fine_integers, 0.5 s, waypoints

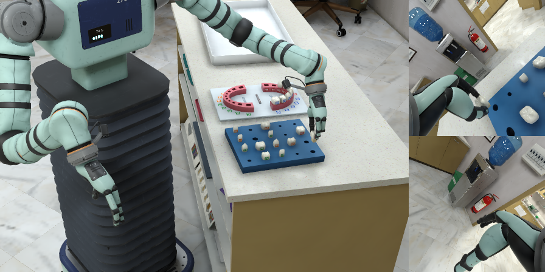R 476 -277 206, -1 0 -100, 100 0 -1, 81, tips 13 -10 103, 18 89 104, 3 90 105. L 465 426 89, 0 0 -100, -91 42 0, 10, tips 13 -24 104, 13 -56 105, 6 -37 56. Base. Camera 1292 -669 999, -64 52 -57, 63 77 0
47625,-27717,20624,-22188,-22192,74,8060,1260,-1034,10330,1784,8898,10428,338,8962,10529,46507,42582,8938,-16915,26465,17,989,1285,-2375,10441,1285,-5578,10530,573,-3669,5632,0,0,0

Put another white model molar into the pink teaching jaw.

47563,-27691,20660,-22184,-22188,66,8060,1258,-1031,10331,1784,8896,10429,337,8961,10529,37751,47226,10643,-24647,19515,7,0,1369,-3000,10323,1362,-4967,10398,574,-3768,5402,6,-2,0
